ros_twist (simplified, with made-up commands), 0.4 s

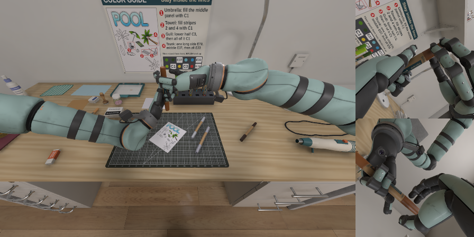R 594 33 294, 73 69 0, -69 73 1, 33, tips 13 17 104, 21 63 105, 5 63 105. L 589 -8 246, 1 -90 44, -99 -5 -9, 0, tips 54 -81 66, 19 -38 49, 4 -37 46. Base. Head 0 23. Camera 276 0 430, 72 0 -69, 0 -100 0

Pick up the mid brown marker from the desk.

right_twist: {linear: {x: -0.030, y: -0.029, z: 0.002}, angular: {x: -0.02, y: 0.05, z: 0.00}}
right_gripper: {position: 0.032}
right_thumb: {thumb_x: 0.000, thumb_y: 0.004, thumb_z: 0.000}
right_index: {index_x: 0.000, index_y: -0.008, index_z: 0.003}
right_middle: {middle_x: 0.001, middle_y: -0.007, middle_z: 0.003}
left_twist: {linear: {x: 0.000, y: 0.000, z: 0.000}, angular: {x: 0.00, y: 0.00, z: 0.00}}
left_gripper: {position: 0.000}
left_thumb: {thumb_x: 0.000, thumb_y: 0.000, thumb_z: 0.000}
left_index: {index_x: 0.000, index_y: 0.002, index_z: 0.000}
left_middle: {middle_x: 0.001, middle_y: 0.004, middle_z: 0.002}
cmd_vel: {linear: {x: 0.000, y: 0.000}, angular: {z: 0.000}}
head: {pan: 0.00, tilt: 0.00}
